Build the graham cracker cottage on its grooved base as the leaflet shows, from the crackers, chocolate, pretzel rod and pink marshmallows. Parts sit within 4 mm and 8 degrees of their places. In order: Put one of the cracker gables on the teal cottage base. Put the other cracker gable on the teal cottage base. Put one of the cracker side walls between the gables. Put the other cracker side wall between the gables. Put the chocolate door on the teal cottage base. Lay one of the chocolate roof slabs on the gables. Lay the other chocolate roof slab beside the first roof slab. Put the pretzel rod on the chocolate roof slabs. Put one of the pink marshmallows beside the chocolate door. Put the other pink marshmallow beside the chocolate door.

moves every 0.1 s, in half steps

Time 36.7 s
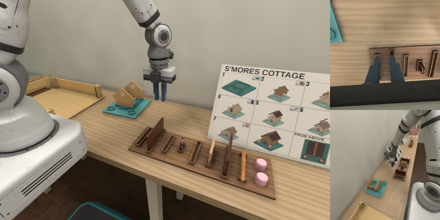C532 R497580391500600500593500464018e445449362

R582512420
R583512418498502500500
R583510418
R580510419498502500500
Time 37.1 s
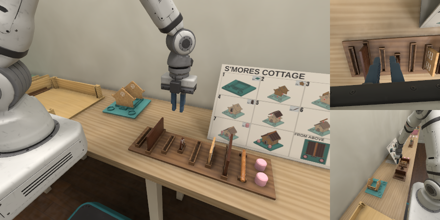C532 R513582375500600500593500463018e455453355

R580512419
R580512419500502498500
R580512421
R569518431
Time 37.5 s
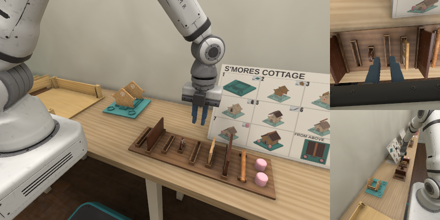C532 R530584358500600501592500461018e465459348

R556524442498502500500
R539526460
R522522477
R511516490
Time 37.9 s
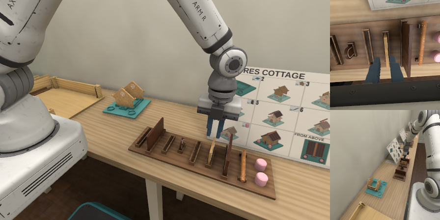C532 R538589349500600500592500461018e472465344

R503510497
R500504500
hold
hold
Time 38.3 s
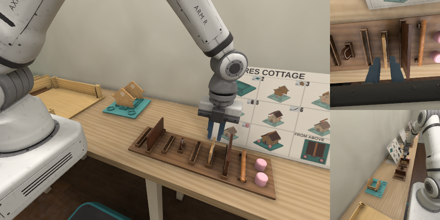C532 R539591349500600500592500461018e473465344

hold
R500508500
R500518500
R500532500501500502500
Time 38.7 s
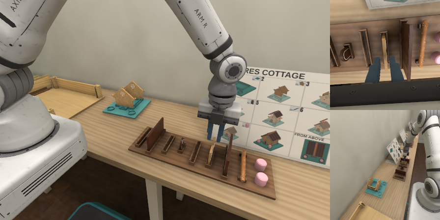C532 R539593349500600500592500461018e474466344

R502542499
R500544498
R500538500
R500524500
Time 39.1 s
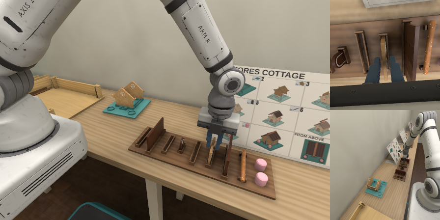C532 R539601349499600500592501461018e478471344

R500514500
hold
hold
R500500500500500500497
R500500500
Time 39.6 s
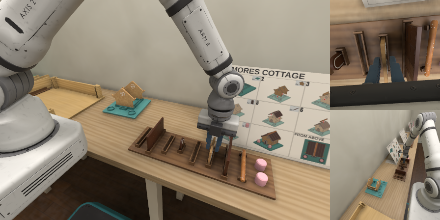C532 R539602349499600500592501461018e479472344

hold
R500498500500500500497
hold
R500500500500500500497
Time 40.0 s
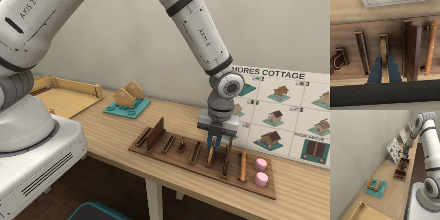C532 R539602349499600500592501461012e479472344

R500500500
R500500500500500500497
hold
hold
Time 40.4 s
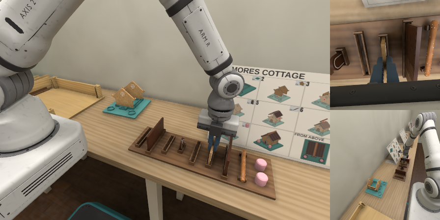C532 R539602349499600500592501461005e479472344

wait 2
R500492500500500500508
R500484500
R498464501
R492448506
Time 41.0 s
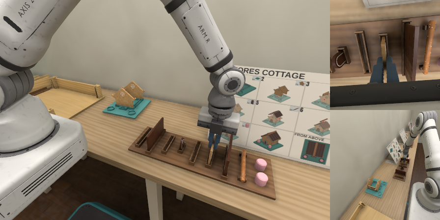C532 R539599349499600500592501461006e478470344

R483432518
R471428534
R455434555
R441446570500498500500
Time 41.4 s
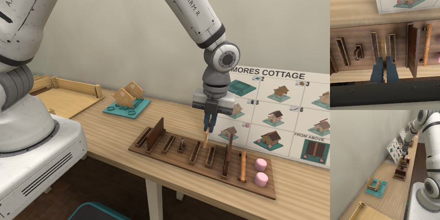C532 R533585355499600500592501461006e468461347

R434456580
R431462584
R428472587502498500500
R426480588
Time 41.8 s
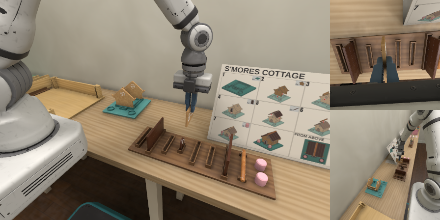C532 R520578372500600500592500462006e456453354

R423488590500498502500
R423494590500498502500
R425498590
R425498590502498500500
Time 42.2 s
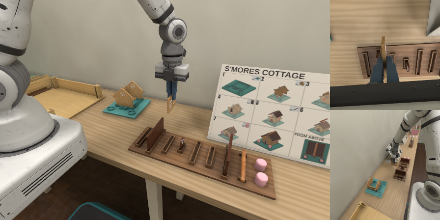C532 R504576391500600500593500463006e447450361

R425498590
R423500592502498500500
R423500592
R423498590500498500500
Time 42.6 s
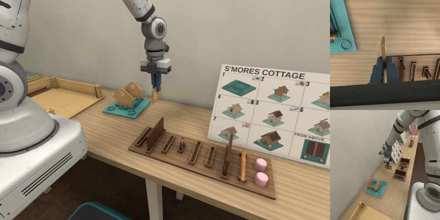C532 R489576409500600500593500464006e440449369

R425498590
R425498590502498500500
R425500590501498502500
R428502589501498502500
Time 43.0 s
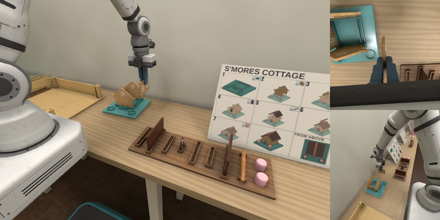C532 R474575427500600500594500465006e433449377

R437516579
R446532565502498500500
R464550544
R479562526
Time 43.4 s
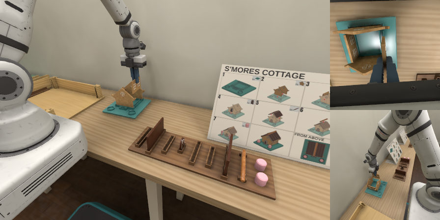C532 R463581441500600500594500466006e431453386

R493560513
R499546504
R500526500
R500512498
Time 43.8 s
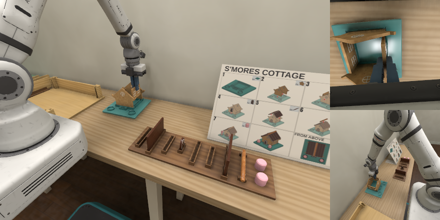C532 R462591442500600501594500466006e433458392

hold
hold
hold
R500504500498500500500
R500510500
